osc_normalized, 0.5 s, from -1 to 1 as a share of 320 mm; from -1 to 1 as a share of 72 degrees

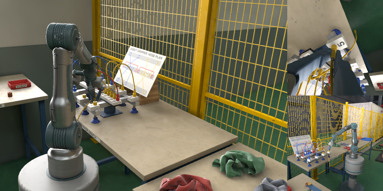R 285 390 1001, 19 30 -93, -80 60 3, 12. Base. Camera -186 -1117 1599, 44 83 -34, 89 -45 4

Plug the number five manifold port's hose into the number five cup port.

[-0.001, -0.001, -0.019, 0.000, 0.000, 0.000, 1.00, 0.000, 0.000, 0.000]
